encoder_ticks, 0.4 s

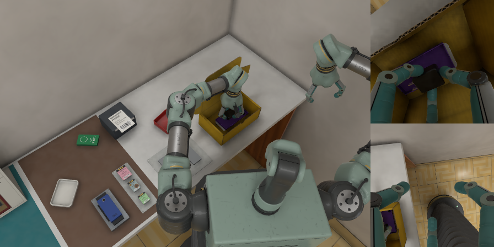R joints 115 50 -99 104 -138 136 1, 486 -347 295, 7 -29 -95, -100 1 -8, 85, tips 0 -51 147, 43 25 147, -43 25 147. L joints 85 -1 -98 58 -119 96 156, 573 -39 59, 0 0 -100, -59 81 0, 35, tips 0 23 145, 22 -13 146, -24 -14 146. Torso joints 407. Base. Camera -229 213 1195, 56 -4 -83, -7 -100 0
3354,2622,923,3230,477,3599,2054,85,0,-51,147,43,25,147,-43,25,147,3014,2040,930,2712,689,3144,3827,35,0,23,145,22,-13,146,-24,-14,146,407,0,0,2048

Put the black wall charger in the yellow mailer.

3354,2622,923,3231,477,3599,2054,85,0,-51,147,44,26,147,-44,26,147,2985,2036,926,2695,679,3118,3831,20,0,21,144,7,-10,140,-8,-11,140,407,0,0,2048
